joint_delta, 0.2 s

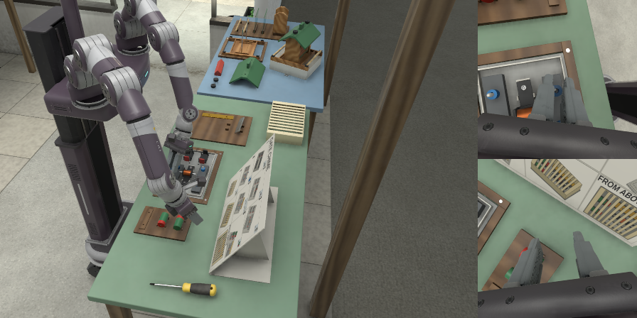R joints 41 49 38 63 -135 -37 -124, 465 -420 115, 30 30 -91, 70 -72 0, 44. L joints -41 44 61 52 71 32 46, 316 -184 76, -19 -49 -85, -94 35 1, 15. Torso joints 885. Base. Camera 701 -1195 1074, -10 74 -66, 98 17 5

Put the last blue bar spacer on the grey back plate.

R500500500500500500500501 L499516504484511498489495 B500500500
